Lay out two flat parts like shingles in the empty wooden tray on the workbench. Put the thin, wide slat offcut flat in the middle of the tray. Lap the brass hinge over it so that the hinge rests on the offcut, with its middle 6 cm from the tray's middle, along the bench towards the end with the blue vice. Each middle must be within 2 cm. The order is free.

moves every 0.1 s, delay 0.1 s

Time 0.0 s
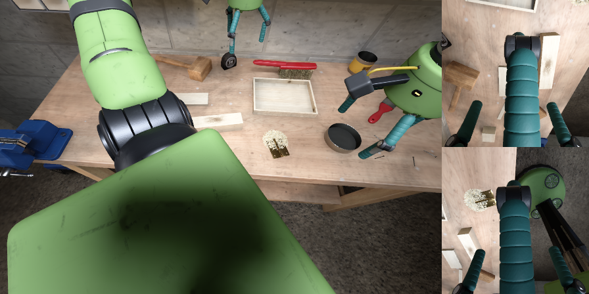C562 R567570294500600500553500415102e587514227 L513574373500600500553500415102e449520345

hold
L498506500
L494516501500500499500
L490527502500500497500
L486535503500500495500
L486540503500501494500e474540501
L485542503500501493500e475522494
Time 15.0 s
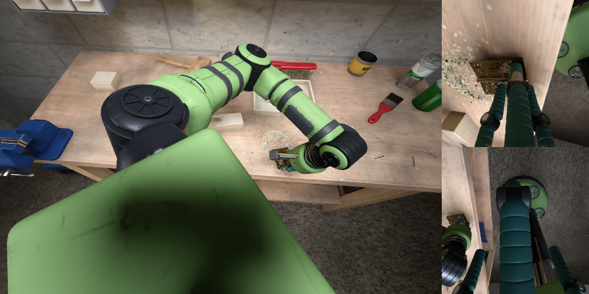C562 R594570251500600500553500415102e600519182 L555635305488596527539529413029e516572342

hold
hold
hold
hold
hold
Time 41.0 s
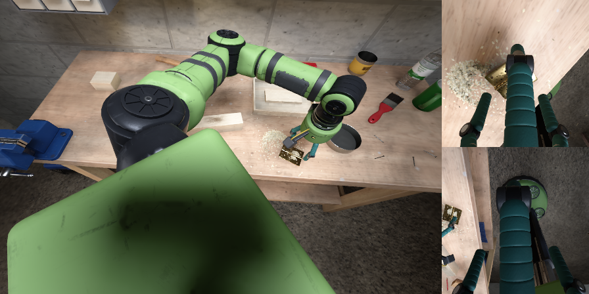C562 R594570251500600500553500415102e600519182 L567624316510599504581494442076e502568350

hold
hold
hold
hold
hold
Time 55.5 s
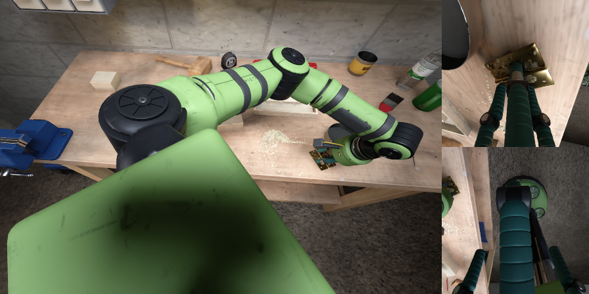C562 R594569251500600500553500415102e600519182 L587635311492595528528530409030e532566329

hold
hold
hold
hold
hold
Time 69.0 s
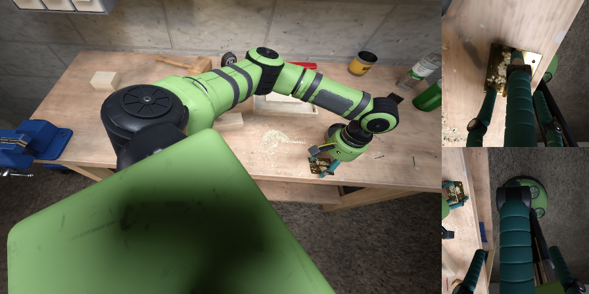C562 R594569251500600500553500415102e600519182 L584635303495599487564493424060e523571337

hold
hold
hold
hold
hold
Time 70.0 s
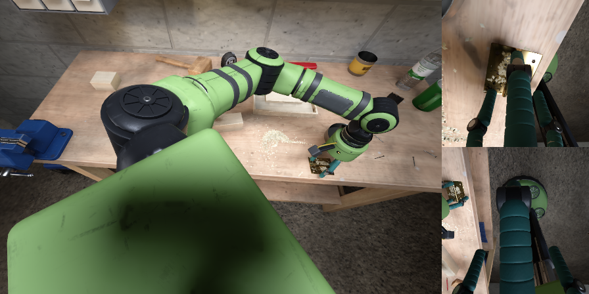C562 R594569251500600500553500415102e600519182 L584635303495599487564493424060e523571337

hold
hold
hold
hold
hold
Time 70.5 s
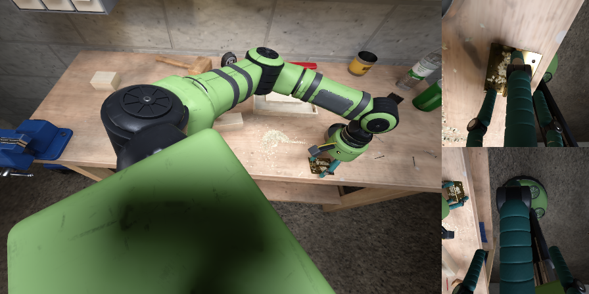C562 R594569251500600500553500415102e600519182 L584635303495599487564493424060e523571337

hold
hold
hold
hold
hold
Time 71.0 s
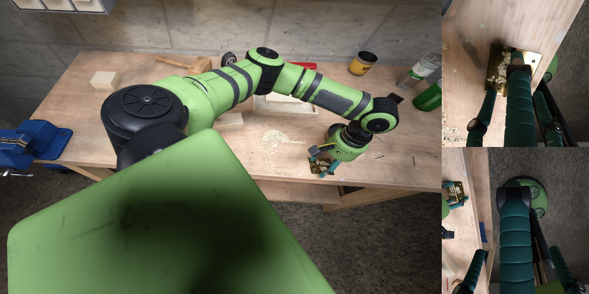C562 R594569251500600500553500415102e600519182 L584635303495599487564493424060e523571337

hold
hold
hold
hold
hold
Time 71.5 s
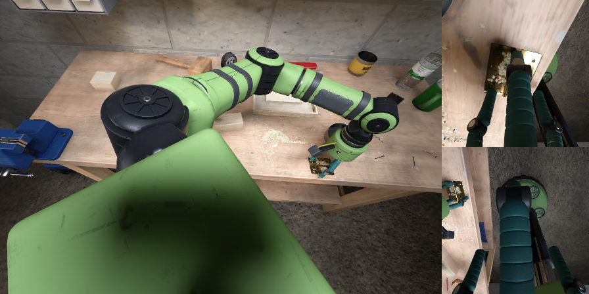C562 R594569251500600500553500415102e600519182 L584635303495599487564493424060e523571337

hold
hold
hold
hold
hold
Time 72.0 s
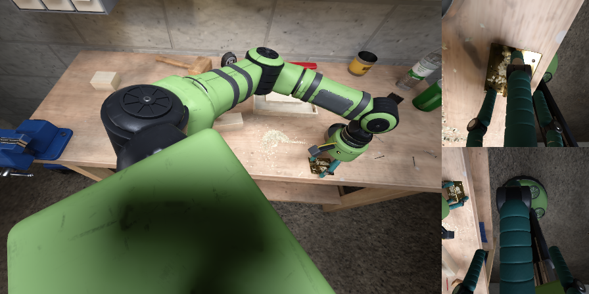C562 R594569251500600500553500415102e600519182 L584635303495599487564493424060e523571337

hold
hold
hold
hold
hold
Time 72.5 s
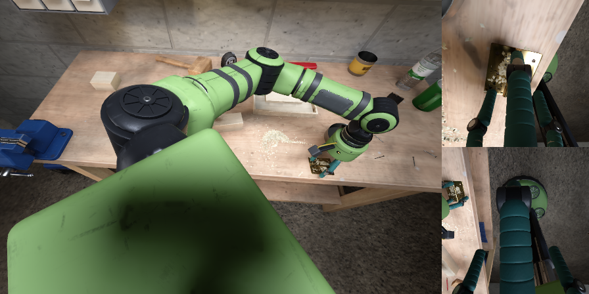C562 R594569251500600500553500415102e600519182 L584635303495599487564493424060e523571337

hold
hold
hold
hold
hold
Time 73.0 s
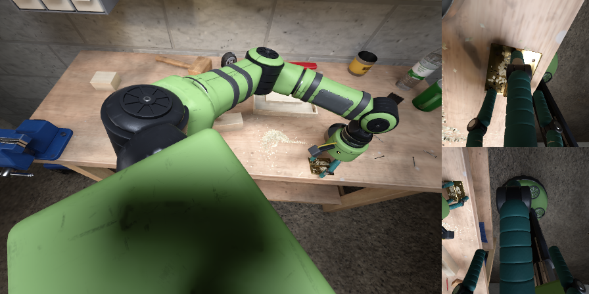C562 R594569251500600500553500415102e600519182 L584635303495599487564493424060e523571337

hold
hold
hold
hold
hold
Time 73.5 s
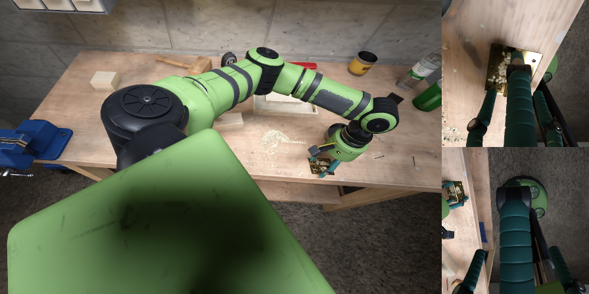C562 R594569251500600500553500415102e600519182 L584635303495599487564493424060e523571337

hold
hold
hold
hold
hold
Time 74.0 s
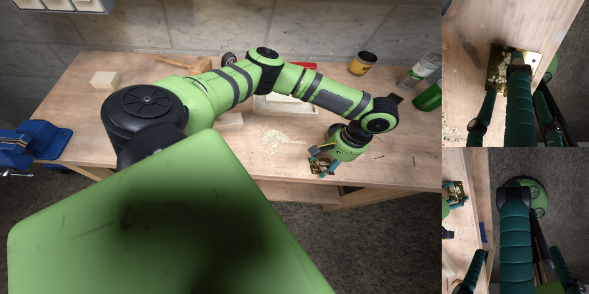C562 R594569251500600500553500415102e600519182 L584635303495599487564493424060e523571337

hold
hold
hold
hold
hold
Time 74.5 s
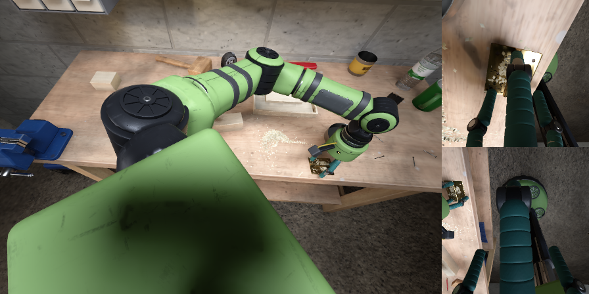C562 R594569251500600500553500415102e600519182 L584635303495599487564493424060e523571337

hold
hold
hold
hold
hold
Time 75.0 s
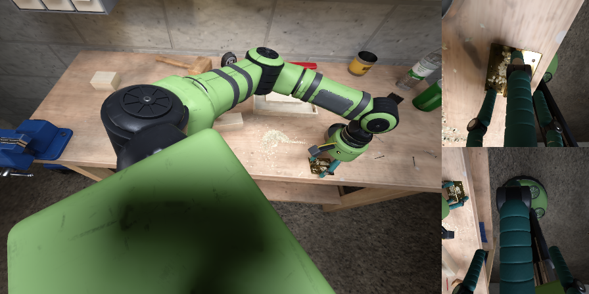C562 R594569251500600500553500415102e600519182 L584635303495599487564493424060e522571337

hold
hold
hold
hold
hold
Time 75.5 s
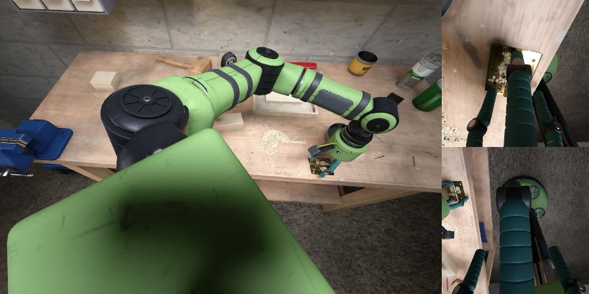C562 R594569251500600500553500415102e600519182 L584635303495599487564493424060e523571337

hold
hold
hold
hold
hold
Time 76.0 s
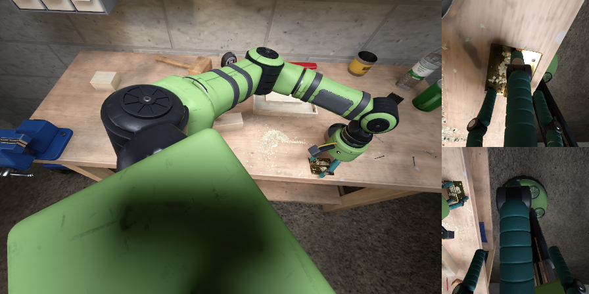C562 R594569251500600500553500415102e600519182 L584635303495599487564493424060e522571337

hold
hold
hold
hold
hold
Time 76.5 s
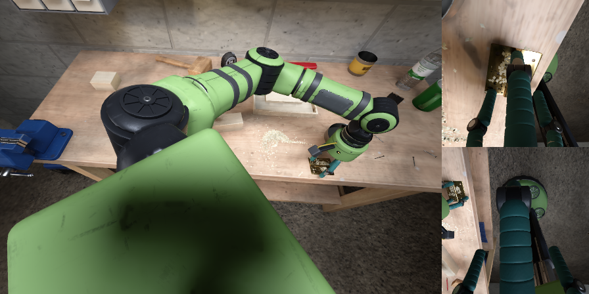C562 R594569251500600500553500415102e600519182 L584635303495599487564493424060e523571337

hold
hold
hold
hold
L501502497499494500540
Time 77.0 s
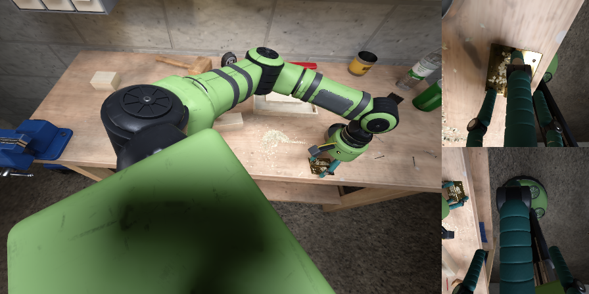C562 R594569251500600500553500415102e600519182 L584635303495599487564493424060e523571337

L501504494499487500540
L502506491499482500540
L502506490500480500530
L503505489500480500500
L503504489500480500500e501502498
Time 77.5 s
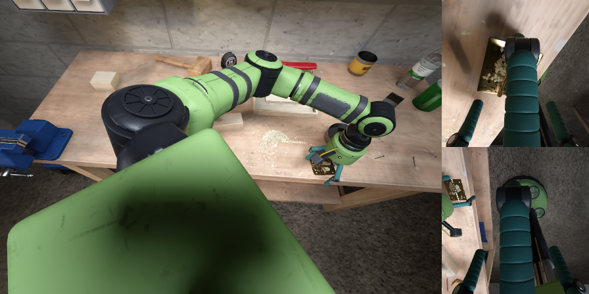C562 R594569251500600500553500415102e600519182 L584636300498599486578493437100e522572337

L502503492500486500500
hold
hold
hold
hold
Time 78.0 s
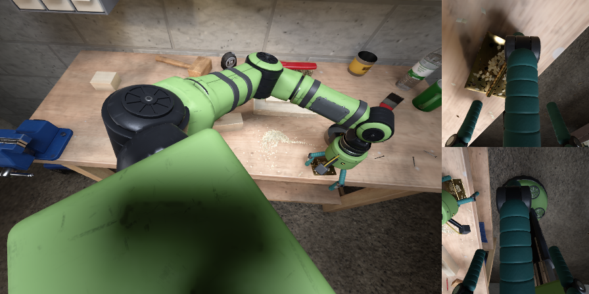C562 R594569251500600500553500415102e600519182 L585637298500599486586493450102e522573336

L500499500499500500474
hold
hold
hold
hold
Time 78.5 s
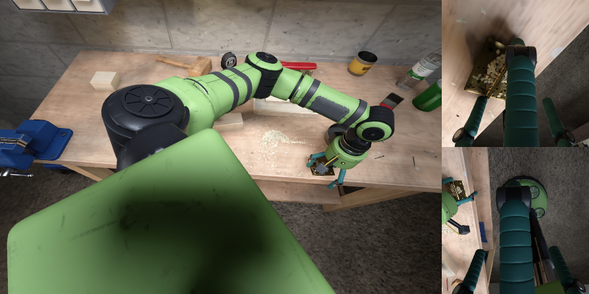C562 R594570251500600500553500415102e600519182 L585637298500599485586492450089e522573336

L500501500
hold
hold
hold
hold
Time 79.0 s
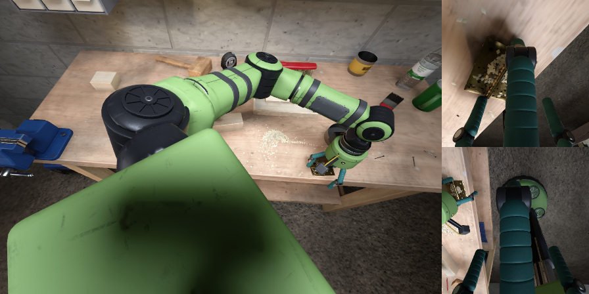C562 R594570251500600500553500415102e600519182 L585637298500599485586492450088e522573336

hold
hold
hold
hold
hold
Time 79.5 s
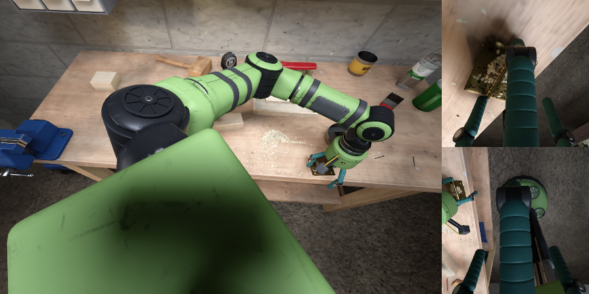C562 R594570251500600500553500415102e600519182 L585637298500599485586492450088e522573336

hold
hold
hold
hold
hold
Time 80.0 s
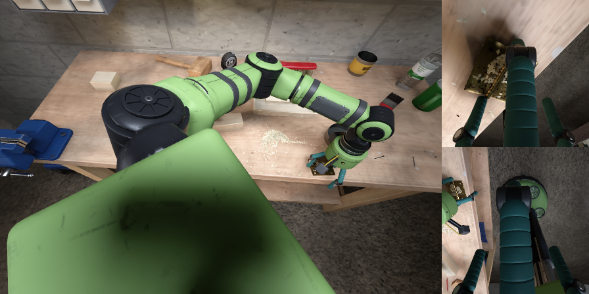C562 R594569251500600500553500415102e600519182 L585637298500599485586492450088e522573336

hold
hold
hold
hold
hold
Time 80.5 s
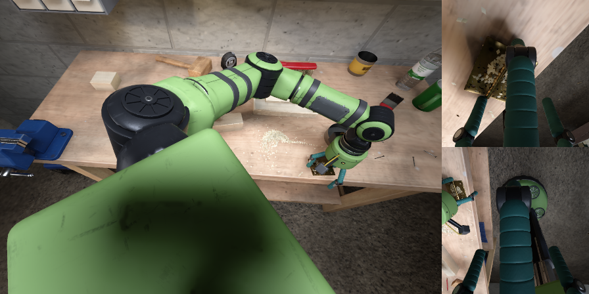C562 R594569251500600500553500415102e600519182 L585637298500599485586492450088e522573336

hold
hold
hold
hold
hold
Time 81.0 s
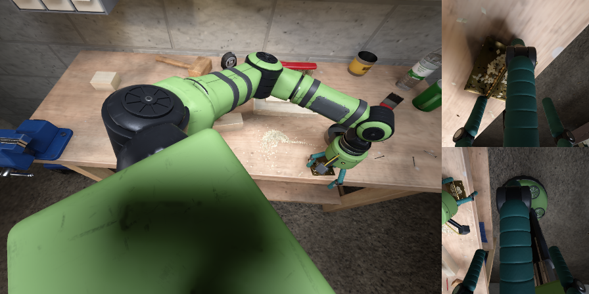C562 R594570251500600500553500415102e600519182 L585637298500599485586492450088e522573336

hold
hold
hold
hold
hold
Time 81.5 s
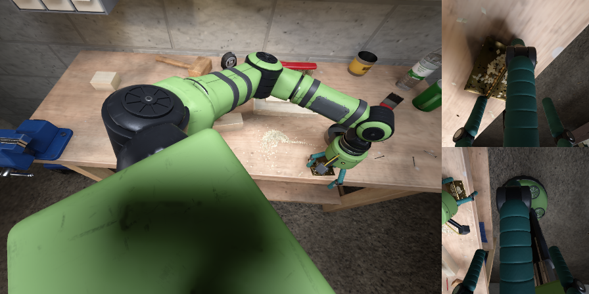C562 R594569251500600500553500415102e600519182 L585637298500599485586492450088e522573336

hold
hold
hold
hold
hold
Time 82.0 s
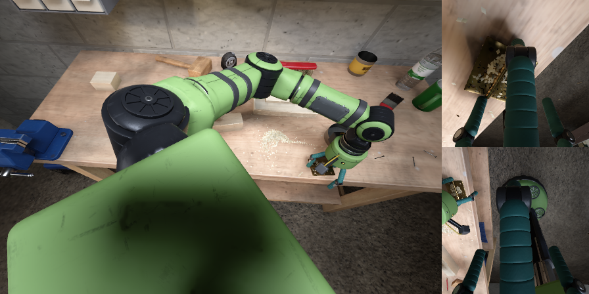C562 R594569251500600500553500415102e600519182 L585637298500599485586492450088e522573336

hold
hold
hold
hold
hold
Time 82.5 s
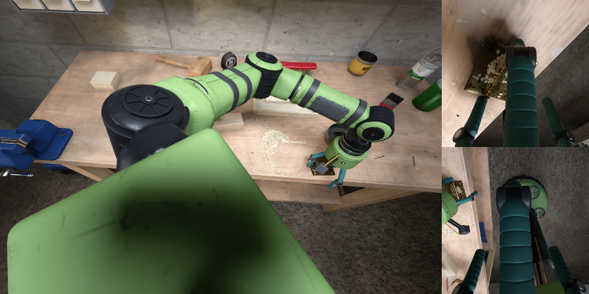C562 R594569251500600500553500415102e600519182 L585637298500599485586492450088e522573336

hold
hold
hold
hold
hold
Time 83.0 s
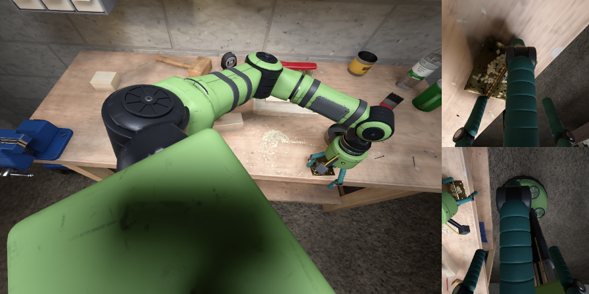C562 R594569251500600500553500415102e600519182 L585637298500599485586492450088e522573336

hold
hold
hold
hold
hold
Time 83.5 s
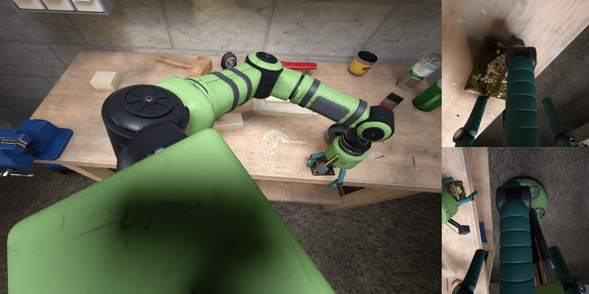C562 R594569251500600500553500415102e600519182 L585637298500599485586492450088e522573336

hold
hold
hold
hold
hold
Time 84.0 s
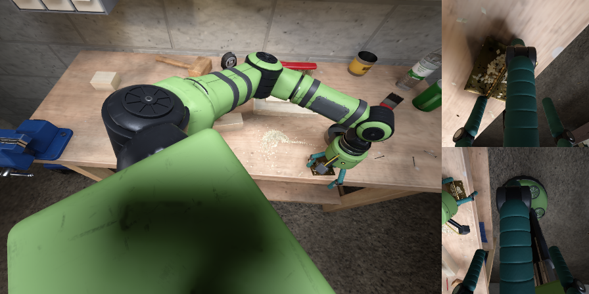C562 R594569251500600500553500415102e600519182 L585637298500599485586492450088e522573336

hold
hold
hold
hold
hold
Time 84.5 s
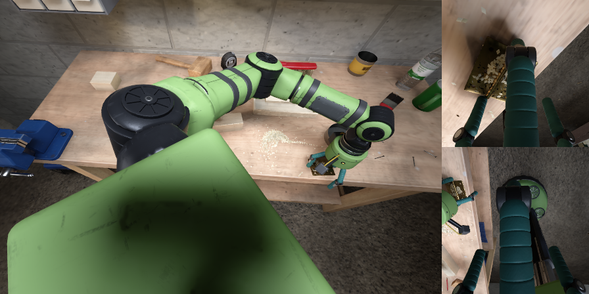C562 R594569251500600500553500415102e600519182 L585637298500599485586492450088e522573336

hold
hold
hold
hold
hold
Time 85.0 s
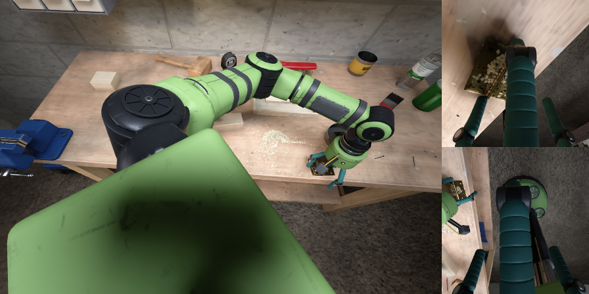C562 R594569251500600500553500415102e600519182 L585637298500599485586492450088e522573336

hold
hold
hold
hold
hold
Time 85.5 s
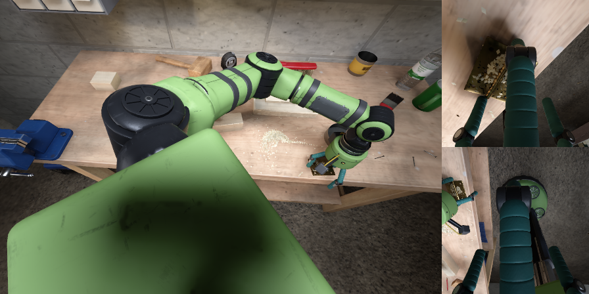C562 R594569251500600500553500415102e600519182 L585637298500599485586492450088e522573336

hold
hold
hold
hold
L500492500
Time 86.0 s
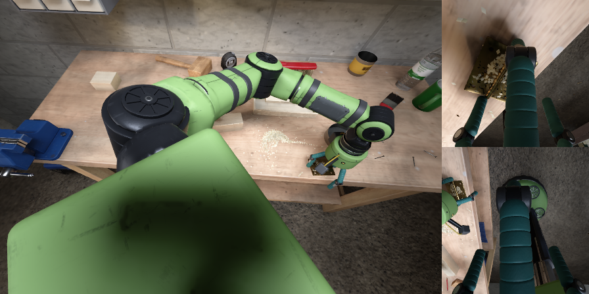C562 R594569251500600500553500415102e600519182 L585637298500599485586492450088e522573336

L500482500
L500468503
L498461506
L496464509
L495472510
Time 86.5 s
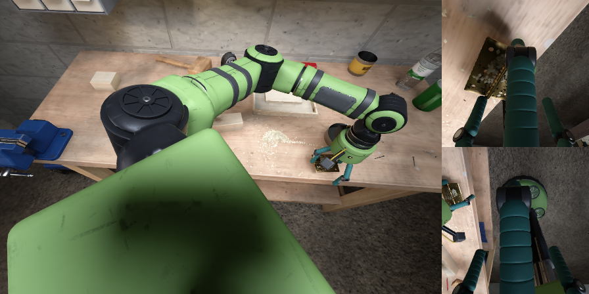C562 R593570251500600500553500415102e600519182 L585629298500599485586492450088e522570338

L495484508
hold
hold
hold
L500500499501500500500
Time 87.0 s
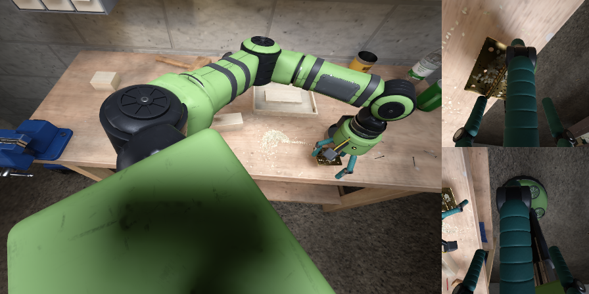C562 R594570251500600500553500415102e600519182 L583622301500599485586492450088e520567340

hold
hold
hold
hold
hold
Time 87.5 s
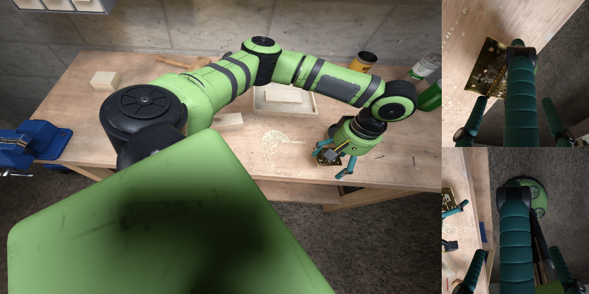C562 R594570251500600500553500415102e600519182 L583622301500599486586493450088e520567340

hold
hold
hold
hold
hold
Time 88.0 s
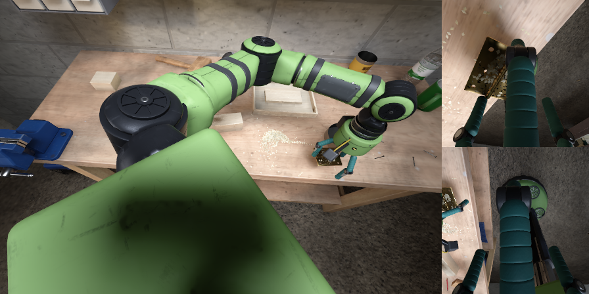C562 R594570251500600500553500415102e600519182 L583622301500599486586493450088e521567340

hold
hold
hold
hold
hold
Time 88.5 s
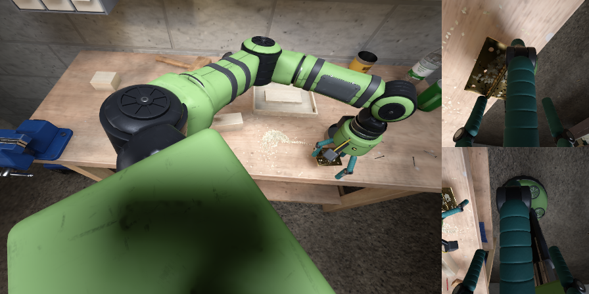C562 R594570251500600500553500415102e600519182 L583622301500599486586493450088e521567340

hold
hold
hold
hold
hold
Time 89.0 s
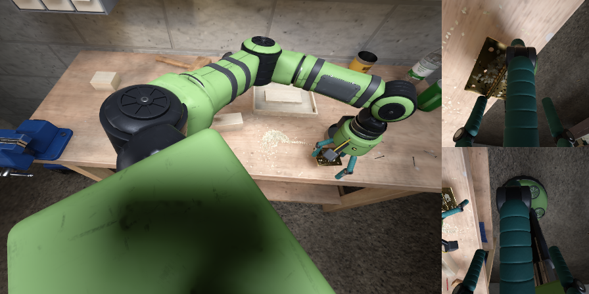C562 R594570251500600500553500415102e600519182 L583622301500599486586493450088e520567340

hold
hold
hold
hold
hold
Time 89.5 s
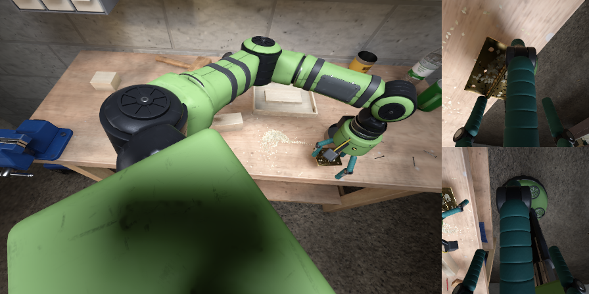C562 R594570251500600500553500415102e600519182 L583622301500599486586493450088e520567340

hold
hold
hold
hold
hold
